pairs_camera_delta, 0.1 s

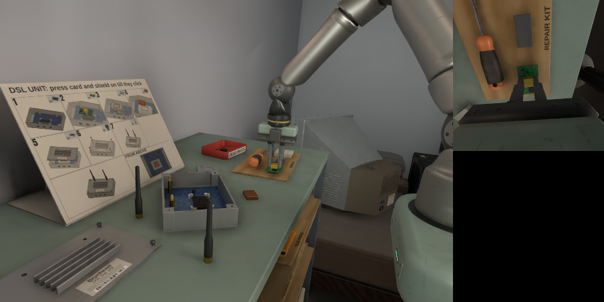R 149 38 937, -4 96 28, 94 14 -33, 19. Base. Camera 322, 4 -96 -28

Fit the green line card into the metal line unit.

position x=-1 y=-18 z=-7 rotation rx=+0.0 ry=-0.5 rz=-0.1 grip=-19
